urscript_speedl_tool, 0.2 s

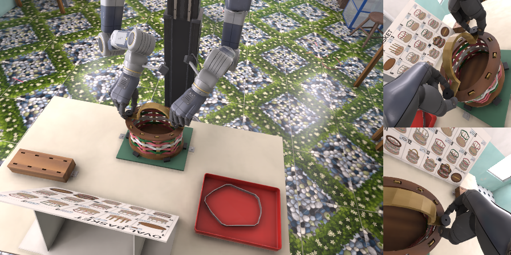R -166 665 598, 0 100 0, -51 0 -86, 14, tips 15 27 124, 15 67 125, 6 45 62, -11 43 56, -22 42 51. L 13 665 565, 0 100 0, 77 0 63, 13, tips 19 -28 124, 15 -67 125, 7 -45 63, -11 -42 56, -22 -42 51. Base. Camera 813, 6 77 63, 100 -7 0

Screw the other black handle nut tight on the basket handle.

speedl(in_tool([-0.002, -0.004, -0.003, 0.02, -0.01, -1.37]), a=5) # right
rq_move(221) # right
set_thumb([-0.001, 0.006, -0.002]) # right
set_index([0.005, -0.008, 0.000]) # right
set_middle([0.000, 0.000, 0.000]) # right
set_ring([0.000, 0.000, 0.000]) # right
set_little([0.000, 0.000, 0.000]) # right
speedl(in_tool([0.007, 0.001, -0.002, 0.00, 0.01, -1.34]), a=5) # left
rq_move(221) # left
set_thumb([-0.005, -0.006, 0.000]) # left
set_index([0.000, 0.008, 0.000]) # left
set_middle([0.000, 0.003, 0.010]) # left
set_ring([0.001, 0.001, 0.009]) # left
set_little([0.000, 0.000, 0.000]) # left
set_base([0.000, 0.000, 0.00])
